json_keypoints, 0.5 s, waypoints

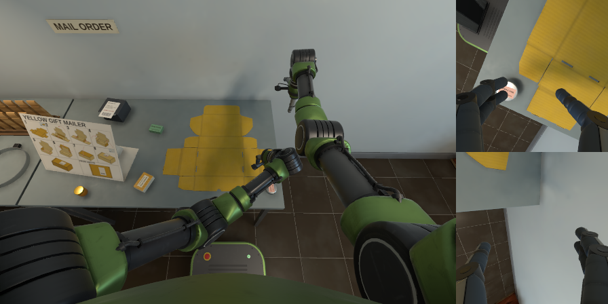R 806 -292 243, 54 -7 -84, 84 8 54, 126, tips 0 -75 146, 12 74 147, -12 74 147. L 463 -155 101, -5 13 -99, 93 37 0, 74, tips 0 46 146, 12 -45 147, -12 -45 147. Base. Head 0 60. Camera 103 -2 924, 50 0 -87, 0 -100 0
{"right": {"points": [741.5, -283.7, 343.3, 745.1, -297.7, 203.5, 867.8, -286.6, 282.0], "thumb": [0.0, -74.9, 145.6], "index": [11.5, 73.7, 146.7], "middle": [-11.5, 73.7, 146.7]}, "left": {"points": [469.7, -170.0, 219.7, 506.8, -137.4, 100.7, 419.8, -172.5, 100.9], "thumb": [0.0, 45.7, 145.7], "index": [11.5, -45.2, 146.7], "middle": [-11.5, -45.2, 146.7]}, "base": [0.0, 0.0, 0.000], "head": [-0.002, 1.048]}

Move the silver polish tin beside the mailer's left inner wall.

{"right": {"points": [742.8, -284.3, 344.8, 746.8, -298.3, 205.1, 869.4, -287.3, 283.8], "index": [11.5, 73.6, 146.8], "middle": [-11.5, 73.6, 146.8]}, "left": {"points": [406.0, -227.4, 229.7, 465.4, -207.1, 117.1, 371.9, -205.8, 107.3], "thumb": [0.0, 46.0, 145.7], "index": [11.5, -45.5, 147.0], "middle": [-11.5, -45.5, 147.0]}}
